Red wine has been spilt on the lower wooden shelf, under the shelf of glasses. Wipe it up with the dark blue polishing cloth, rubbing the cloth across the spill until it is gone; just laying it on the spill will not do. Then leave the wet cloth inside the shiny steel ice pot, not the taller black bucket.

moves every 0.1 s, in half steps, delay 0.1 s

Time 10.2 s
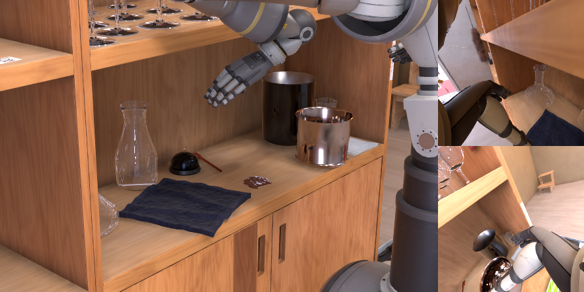C519 R613596720411544512524524594081t513490603i518589604m503590605r489590602l476588586e690592630 L504597621460585535571504571080t513510603i518411604m503411605r489410602l476412586e483532579

hold
R485504500
R465510499502498499500
R438518498505496497500
R416524498505494495500
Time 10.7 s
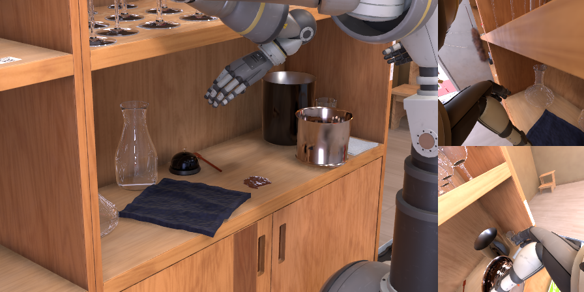C519 R608597720411544511524523594081t513490603i518589604m503590605r489590602l476588586e688595631 L504597621460585535571504571080t513510603i518411604m503411605r489410602l476412586e483532579

R401528498505494495500
R397530497505494495500
R397532491505494495500
R399534481507494496500e426540507
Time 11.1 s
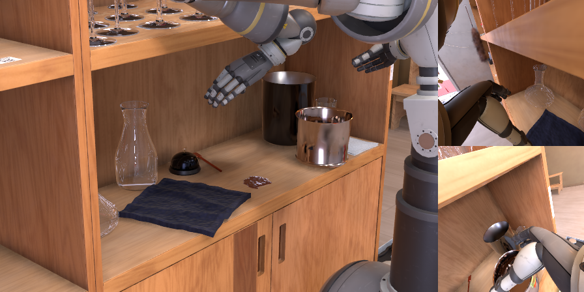C519 R587603719412547509520518596081t513490603i518589604m503590605r489590602l476588586e673607637 L504597621460585535571504571080t513510603i518411604m503411605r489410602l476412586e483532579

R405538468508492494500e449524505
R412540458510490492500e465514499
R419540447510490492500e479508501
R423542440510490492500e485506502
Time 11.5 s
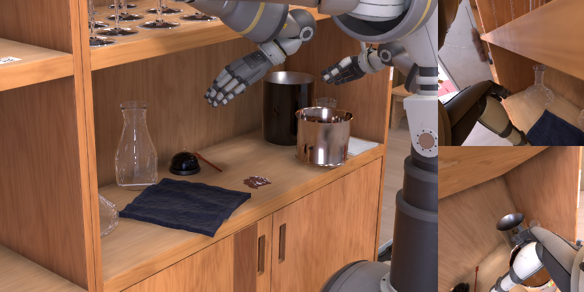C519 R567612711414550507515511598081t513490603i518589604m503590605r489590602l476588586e661613638 L504597621460585535571504571080t513510603i518411604m503411605r489410602l476412586e483532578

R426542437510490492500e484506504
R426542437510490492500e481508509
R428542437510490492500e475510510
R426542437510490492500e471510515
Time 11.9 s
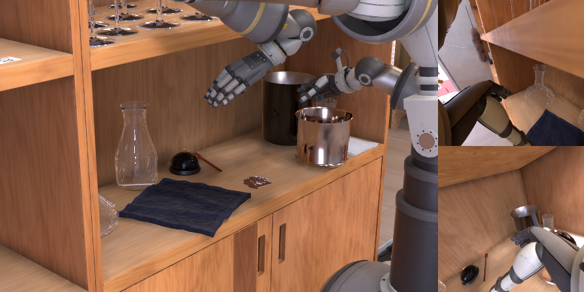C519 R551621697416555505508502600081t513490603i518589604m503590605r489590602l476588586e657614639 L504597621460585535571504571080t513510603i518411604m503411605r489410602l476412586e483532579

R426542437510490494500e466510518
R426542437510490492500e459510520
R426542435510488492500e455510529
R426542437510488492500e451508543
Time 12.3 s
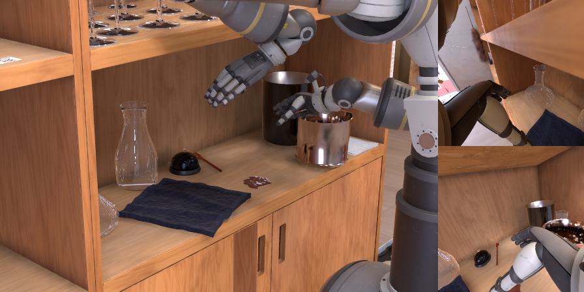C519 R535630683419558504500494600081t513490603i518589604m503590605r489590602l476588586e649617642 L504597621460585535571504571080t513510603i518411604m503411605r489410602l476412586e483532579

R425544439508490492500e441504548
R423542438508492494500e430502543
R423542438507494496500e424502521
R425542439505494495500e422504489
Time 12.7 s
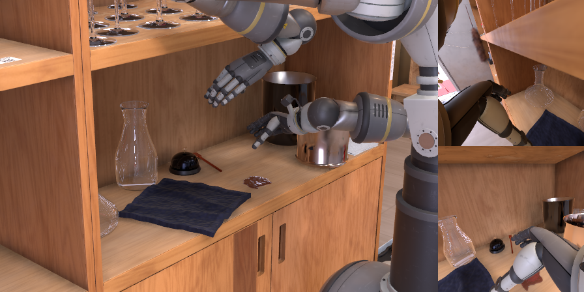C519 R519639670422562503493487599081t513490603i518589604m503590605r489590602l476588586e636618650 L504597621460585535571504571080t513510603i518411604m503411605r489410602l476412586e483532578

R423542440505492495500e421502470
R423542440506492493500e418496466
R421546446505494495500e412490474
R420552452503496497500e404480497
